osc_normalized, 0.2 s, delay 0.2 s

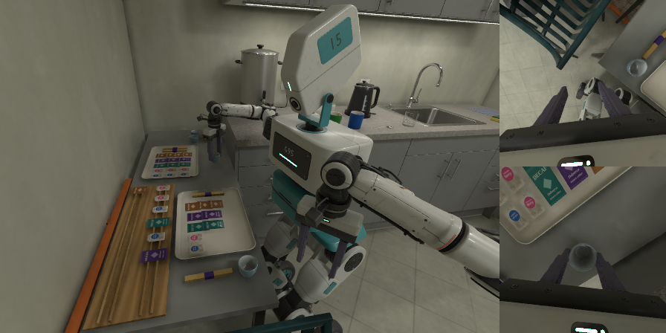R 216 -532 60, 0 0 -100, -86 -51 0, 58. L 263 308 167, 0 0 -100, 51 -86 0, 70. Base. Camera 616 592 650, -42 -77 -48, -89 46 5

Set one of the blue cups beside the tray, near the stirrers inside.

[0.021, 0.062, 0.063, 0.001, 0.002, 0.021, 0.16, 0.000, 0.000, 0.000, 0.000, 0.000, 0.000, -0.10, 0.000, 0.000, 0.000]
